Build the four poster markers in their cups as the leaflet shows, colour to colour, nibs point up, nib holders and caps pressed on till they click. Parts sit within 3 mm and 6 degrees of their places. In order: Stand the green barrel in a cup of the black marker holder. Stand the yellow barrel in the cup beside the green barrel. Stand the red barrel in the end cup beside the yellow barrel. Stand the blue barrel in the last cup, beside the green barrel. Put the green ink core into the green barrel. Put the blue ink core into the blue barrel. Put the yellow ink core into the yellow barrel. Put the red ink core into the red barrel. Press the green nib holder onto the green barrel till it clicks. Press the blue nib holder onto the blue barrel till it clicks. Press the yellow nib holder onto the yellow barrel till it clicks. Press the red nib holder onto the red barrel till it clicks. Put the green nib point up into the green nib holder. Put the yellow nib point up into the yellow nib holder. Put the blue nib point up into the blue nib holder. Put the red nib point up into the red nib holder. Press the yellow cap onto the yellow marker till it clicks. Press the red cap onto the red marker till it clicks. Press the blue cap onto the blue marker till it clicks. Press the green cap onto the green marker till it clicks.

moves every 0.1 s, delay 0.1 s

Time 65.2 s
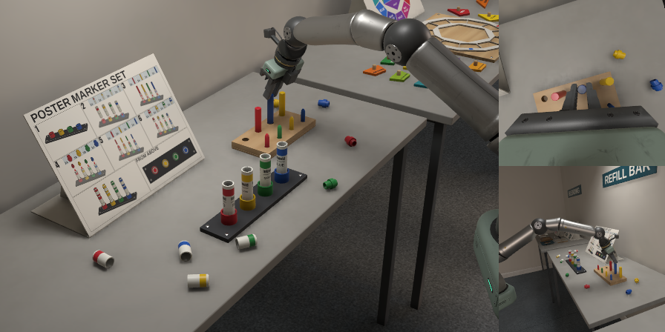C530 R511700699470590532573500568017e581630609

R502458473500493500500
R503466463500491499500
R503472456500490499500
R504477453500490500500
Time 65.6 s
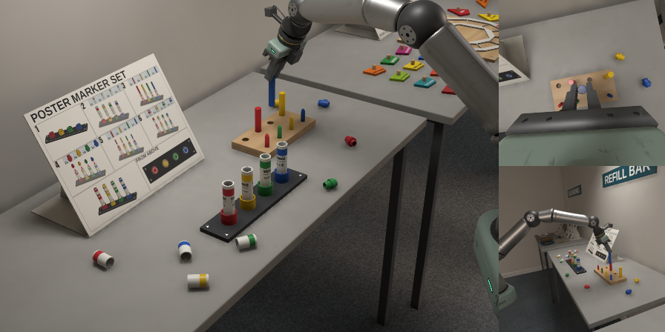C530 R512683688467590529566500576017e586616601

R504482451499490500500
R504485450499489499500e518474471
R504488450500489499500
R504491449500490500500
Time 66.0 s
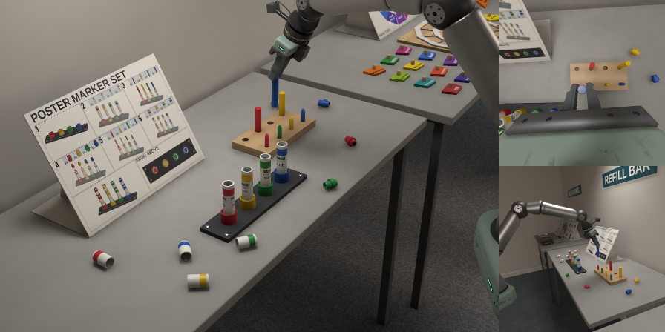C530 R513674666463590524552500585017e595602587

R505494448500490500500
R505497448499490499500
R504502449499490499500
R503508452500491500500
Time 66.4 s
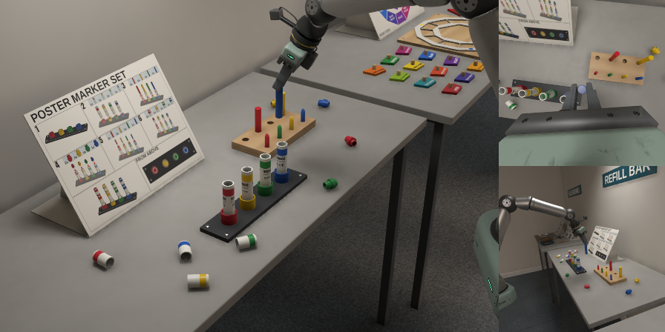C530 R514671643460590518539499592017e604593576

R503513465500494500500
R502515480
R501511492
hold
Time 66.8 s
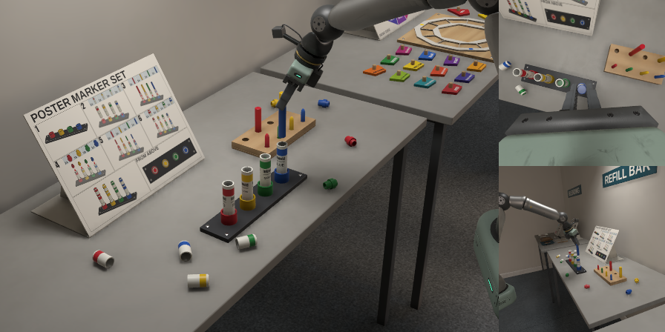C530 R515676627458590514530499595017e609590571

hold
hold
R500504500
R500508500
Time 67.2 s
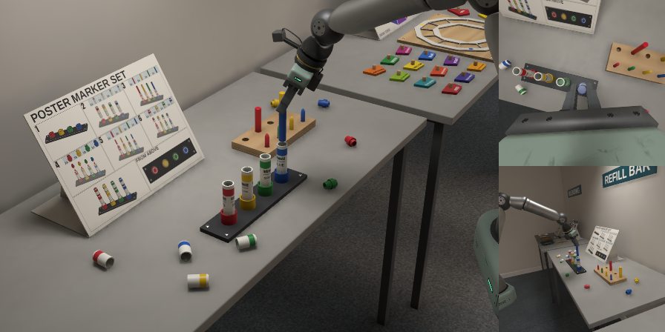C530 R515677627458590514530499595017e609590571

R500509500
R500509500
R500512500
R500518500
